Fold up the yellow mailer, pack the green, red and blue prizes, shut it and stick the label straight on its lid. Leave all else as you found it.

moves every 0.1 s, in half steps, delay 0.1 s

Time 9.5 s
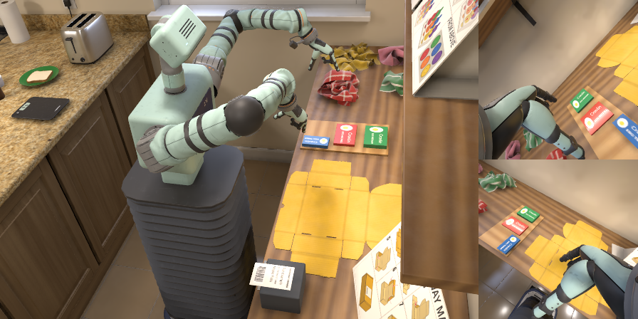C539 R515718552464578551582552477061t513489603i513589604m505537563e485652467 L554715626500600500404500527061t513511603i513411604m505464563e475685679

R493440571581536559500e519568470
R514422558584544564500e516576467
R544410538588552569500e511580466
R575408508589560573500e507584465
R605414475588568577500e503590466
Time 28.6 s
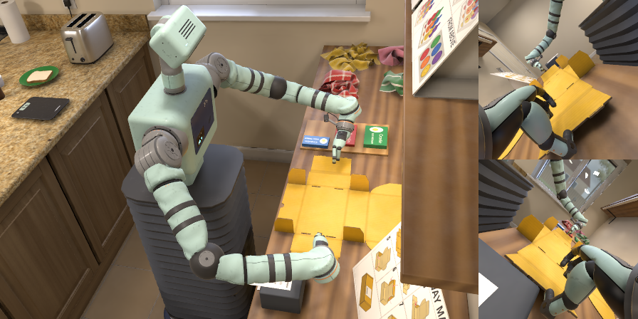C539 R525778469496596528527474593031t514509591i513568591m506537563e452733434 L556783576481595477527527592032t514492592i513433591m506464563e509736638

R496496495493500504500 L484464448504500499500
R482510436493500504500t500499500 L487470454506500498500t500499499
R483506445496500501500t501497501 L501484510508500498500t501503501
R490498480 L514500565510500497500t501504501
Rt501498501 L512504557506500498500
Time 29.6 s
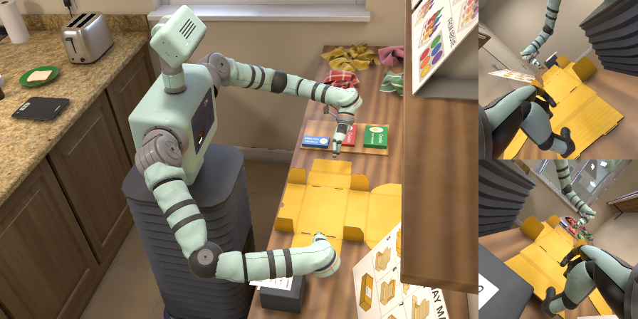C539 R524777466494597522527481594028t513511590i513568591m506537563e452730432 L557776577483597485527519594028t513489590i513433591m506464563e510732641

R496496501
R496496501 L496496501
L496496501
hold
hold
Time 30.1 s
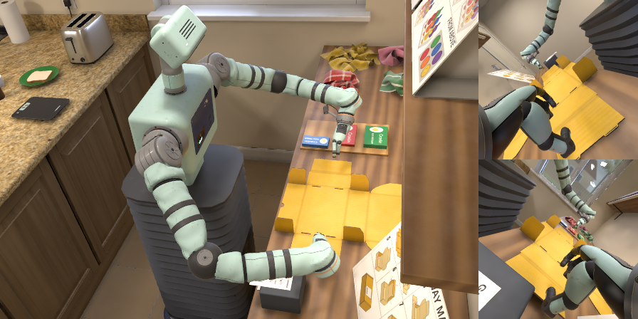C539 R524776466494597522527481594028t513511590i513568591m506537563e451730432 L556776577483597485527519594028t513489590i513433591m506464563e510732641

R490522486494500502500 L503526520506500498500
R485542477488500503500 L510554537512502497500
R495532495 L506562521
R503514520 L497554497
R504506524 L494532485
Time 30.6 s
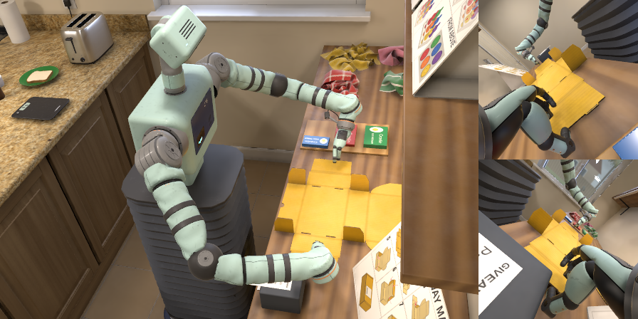C539 R523783464492598517528486595028t513511590i513568591m506537563e451732433 L558788581484598490528514595028t513489590i513433591m506464563e510735639

R503502518 L493508483
R502502514 L492498486
R501502512 L492496488
R501496510508500498500 L495492491490500503500
R500490508517500495500 L496486495481500505500
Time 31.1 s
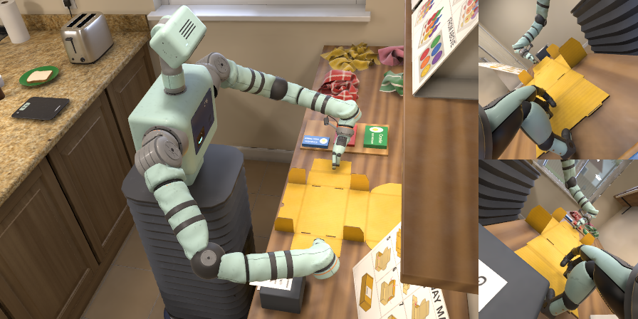C539 R524784467492598517528485595031t513509591i513568591m506537563e452733434 L557790578484598490528514595031t513491591i513433591m506464563e510737636

R500486508521500492500t500504499 L496478495481500505500
R501482510519500493500 L496474493483500505500t499496499
R500482515512500497500t499505499 L493470490488500503500
R501482518t499505499 L492466486t499494498
R505478526t499505499 L491460475500500500500t499494498
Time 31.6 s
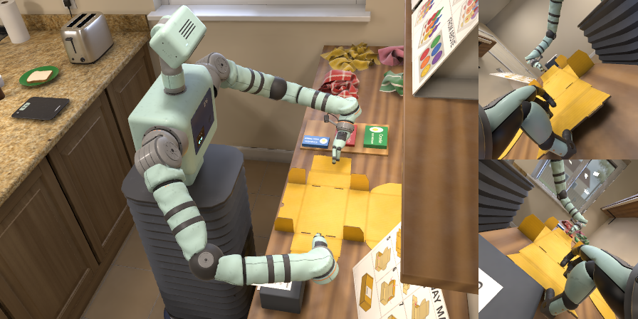C539 R525780469497595530527472592030t513509591i513568591m506537563e451734435 L556784577481595477527528592031t513492591i513433591m506464563e509737637

R507478533499500502500t499505499 L488458466502500499500
R509482539497500503500 L483462455504500499500
R507486531494500502500t499503499 L485470454506500500500
R493502483492500502500 L502490506508500500500
R480512437491500505500t499500500 L517506560510500497500
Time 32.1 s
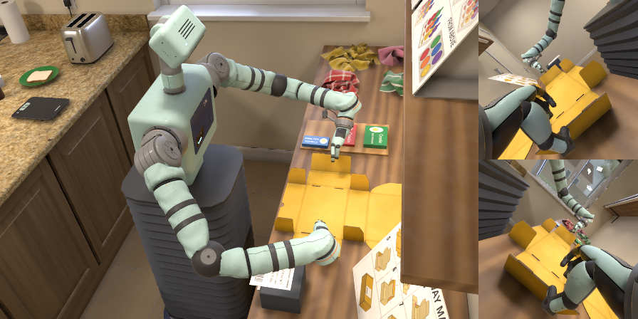C539 R526774475495597525527477593026t513514590i513568591m506537563e453732434 L554775569482597482528523593026t513487590i513432591m506464563e511734638

R482506449t500498501 L512506553t499500500
R489498482t501497501 L501498520502500499500t500502501
Lt501503501
hold
Rt500499500
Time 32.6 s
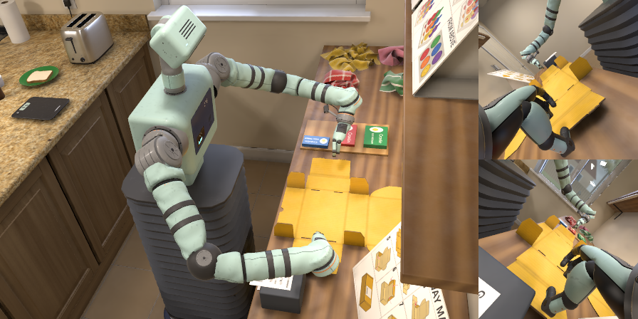C539 R524776466493597522528481594028t513512590i513568591m506537563e451730432 L556776578483597486528519594027t513488590i513432591m506464563e510732641

hold
R498498501 L498498501
R499498502 L498498501
hold
R498498501
hold
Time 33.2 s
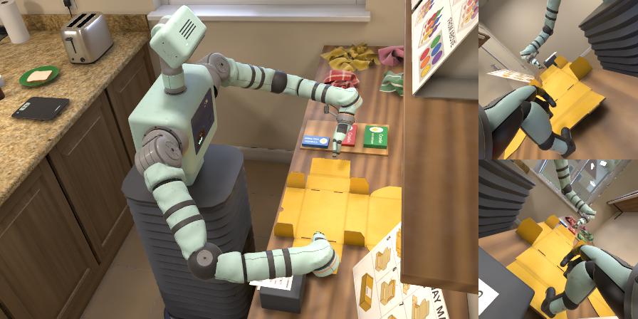C539 R524777466493597522528481594029t513511590i513568591m506537563e451731432 L557776578483597486528519594028t513489591i513432591m506464563e510732641

hold
R494524471490498503500 L495534497509498495500
R491552446485496504500 L492568492517496493500
R497560466488498501500 L491562484512498497500
R501556498494500500500 L490544480
R506534521 L489524476
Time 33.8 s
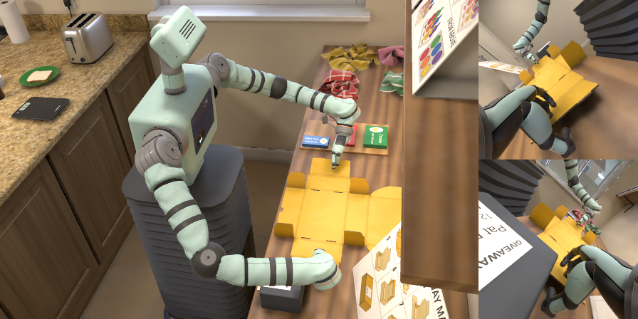C539 R523788459491599514527489596029t513511590i513568591m506537563e453732434 L555789575485599493526511596028t513489591i513432591m506464563e510736637

R507508533 L490506472
R505496534498500501500 L490494472
R506488528 L489488476
R503480520 L493480481
R503476518 L493476483500500500500t499499500
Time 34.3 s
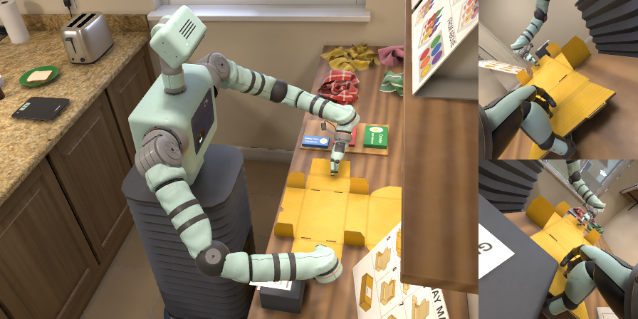C539 R525789466491599513527490596030t514509591i513568591m506537563e455735437 L554789569486599494526510596030t514491591i513432591m506464563e510738634

R503472518t499503499 L493472481t499497499
R505470519 L493470481
R506466523 L492468479t499497499
R505462526t499502500 L491462475
R504460528504500499500 L491460474496500501500t499499500
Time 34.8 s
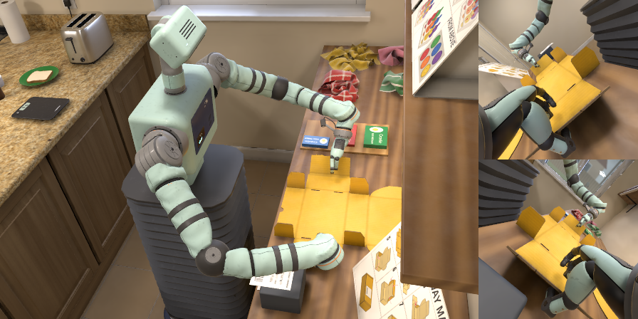C539 R527780471491599513527490596028t513512590i513568591m506537563e456732435 L552780563486599494526510596028t513489590i513432591m506464563e512735634

R506458529508498498500 L488458470492500502500t499499500
R508458535510498497500t500501500 L487460466490500503500
R509462539510500497500 L488462464490500503500
R509464541510500497500 L487464460490500503500
R510466543510500497500 L486466458490500503500
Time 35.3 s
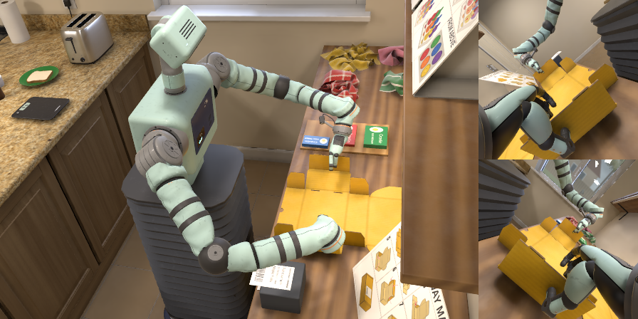C539 R529771480493598520526483595028t512511591i513568591m506537563e457730435 L550771554484598487526517595028t513488591i513432591m506464563e513734633

R510470543510500497500 L487472460490500503500
R507474531508500498500t500500499 L490476470492500502500
R494472485500500500500 L502470516500500500500t500500499
R480466435490500503500t500501499m499499499 L516466566510500497500
R471474410481500505500 L521474590519500495500
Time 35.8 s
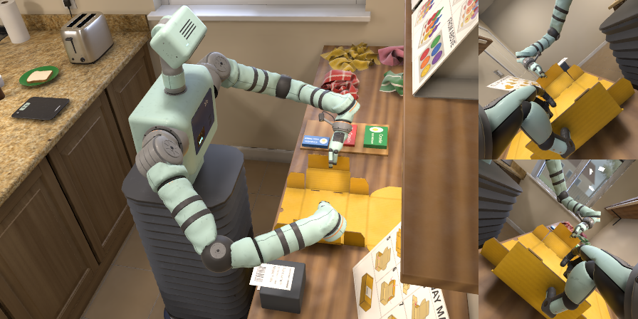C539 R530763483494597523526479594028t513511590i513568591m506537563e459729436 L549763551483597484526520594028t513488590i513432591m506463563e515732631

R472486412475500507500 L521486590525500493500
R481494445483500505500 L514494558517500495500
R492498479t501499500 Lt500501500
Rm501501501 L501498504
R500498500498500501500t500499500
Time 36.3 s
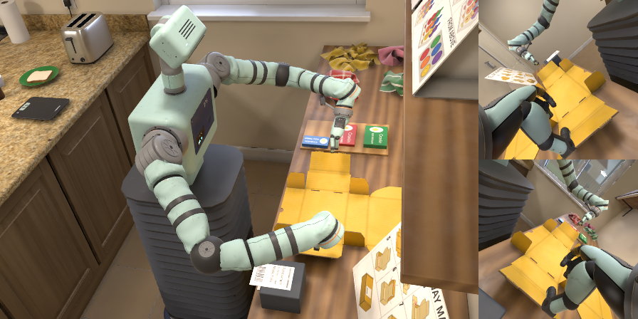C539 R526761468490599510526492596027t513512590i513568591m505536562e455721429 L553761567487599496526507596028t513489590i513432591m506464562e515725640

hold
hold
hold
R496496501 L496496501
L497496503
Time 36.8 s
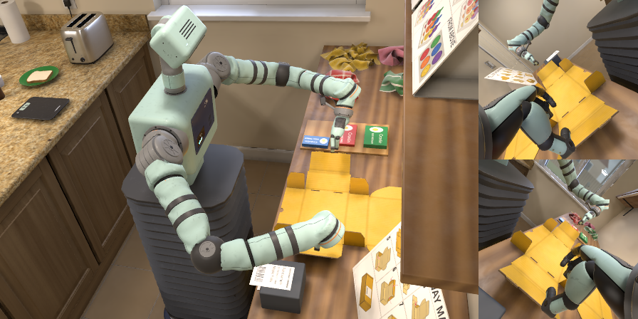C539 R526761468490599510526493596028t513511590i513568591m506537563e455721429 L553761567487599497526507596028t513489590i513432591m506464562e515724640

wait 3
Lt500500501i500499502
Lt501503506i500494508m499499509
Lt503510512i502487513m498488529
Lt500517512i503484511m498469540
Lt499517507i504488505m499451532
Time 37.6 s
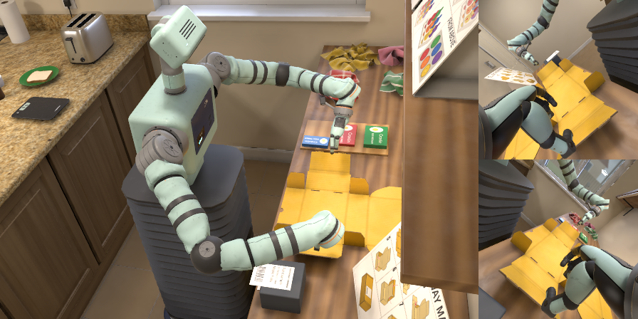C539 R526761468490599510526493596028t513511590i513568591m506537563e455721429 L553761567487599497526507596042t515495600i514422602m504460582e515724641

Lt500511502m500463515
Lt499504500i502496500m500478502
Lt499502499m500489499
hold
Rt500499501i500501502
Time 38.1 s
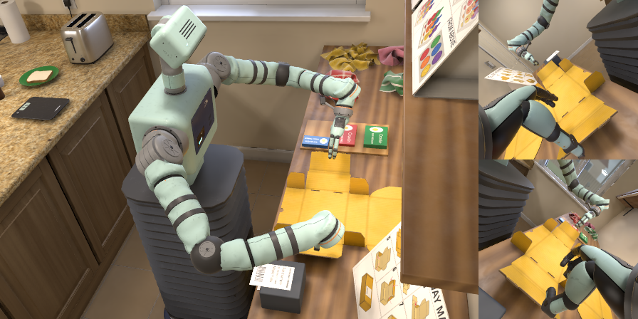C539 R526761468490599510526493596028t513511590i513568591m506537563e455721429 L553761567487599497526507596081t513510604i517411604m503415605e515724641

Rt501497506i500505507m499500508 Lm500498500
Rt503490511i501512512m498506524
Rt500484512i503515511m498528539
Rt498483507i504515505m498546533
Rt499488502i504509501m499542518
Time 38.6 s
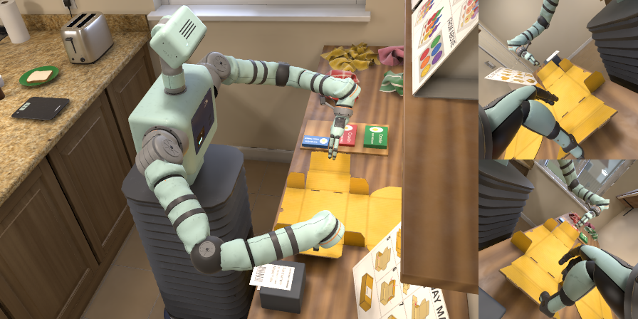C539 R526761468490599510526493596047t515502601i514581603m504543587e455721429 L553761567487599497526507596081t512511603i518412605m503410605e515724641

Rt499494500m501524504
Rm501514500
Rt500499500
R507496504499500498500t500508501i500496501m500495499 L489496491499500496500t500495502i500504501m500504500
R536496517499502488500t500511501i500490501m500489499 L464496458496500487500t500489502i500510501m500510500
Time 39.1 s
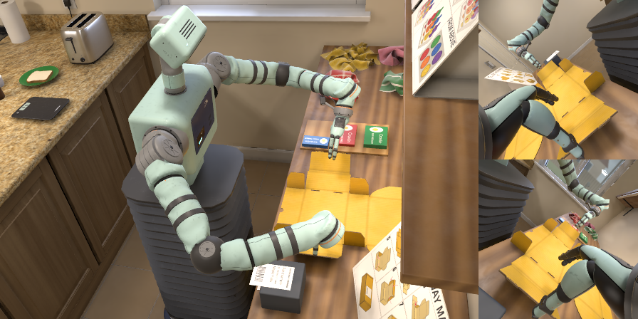C539 R526761468490599510526493596081t513490603i518590604m504588606e455721429 L553761567487599497526507596081t512510603i518412605m503410605e515724641

R562496530497504480500t500512501i500488501m500489500 L441494429494498477500t500488501i500511500m500512500
R572494536496504478500t500512500i500487500m500489500 L432492419493496473500t500489500m500512500
R574496535497504476500t500511500i500488500m500488500 L430492420491498474500t500492499i500507499m500512500
R572504536497504476500t500512500i500488500m500488500 L430492420489498474500t500490500i500511500m500512500e491540469
R568516535497502480500t500512500i500488500m500488500 L431494417491498474500t500488500i500512500m500512500e492544457
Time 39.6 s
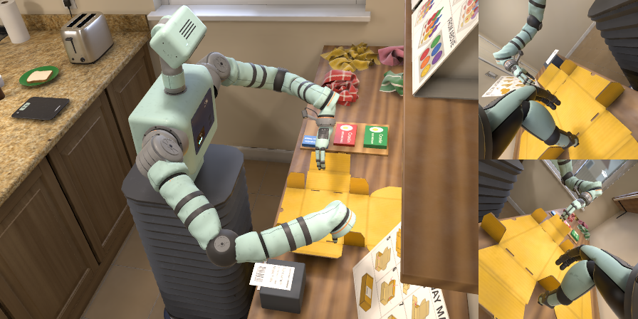C539 R544761476508599508528490596049t513508605i518571605m504569605e467725439 L538760547510599491526506596054t513494605i517427605m503428605e512733636

R556538530496502487500t500511500i500488500m500489500 L432496419491498474500t500489500i500512500m500512500
R541548522t500509500i500495500m500495500 L430496420491498474500t500490500m500507500
R520530513t500503500i500495500m500496500 L430500420490496472500t500497500i500505500m500505500
Rt500499500i500499500m500499500 L430502420490496472500t500496500i500504500m500504500e473554425
Rt500505498i500494499m500497499 L430506420490498472500t500499500i500501500m500501500e463556419
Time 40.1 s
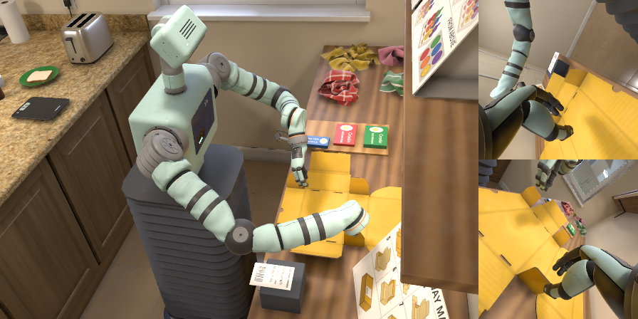C539 R556770482515599506528490596026t513520605i518559605m504558605e474728447 L522760526533593484525508597028t512481605i517441605m503441605e511742623

Rt500501500i500499500m500499500 L430508420490498472500t501492498i500505499m500503499
Rt500506499i500496499m500498500 L431510422490498472500t500499500i500501500m500501500
Rt501509498i500495498m500498499 L436518426493498473500t500494499i500504500m500502500
Rt500499500i500501500m500501500 L449542437494498479500t500501500i500499500m500499500
Rm500501500 L467556455496498487500t500501500
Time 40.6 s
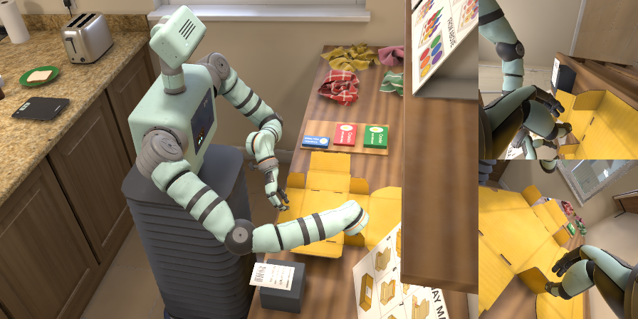C539 R556770482516599506528490596016t513525604i518553604m504555605e473728447 L504762503556580478524509597021t513477604i517444605m503444605e499755601

L484536480498500494500m500499500
L496512499
L499502504
R499498502
hold
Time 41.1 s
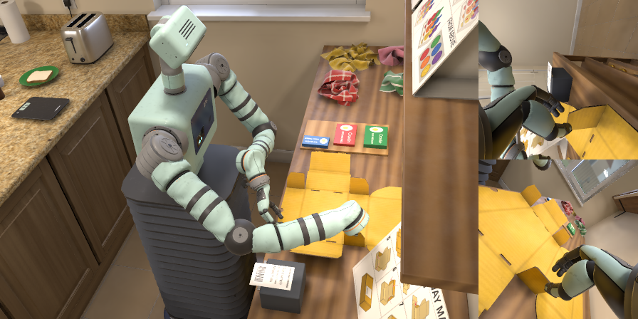C539 R556770482516599506528490595022t513522604i518556605m504556605e473728447 L500770497561576477524510596022t513478604i517444605m503443605e494758597

hold
L501500502
L503500503
hold
hold
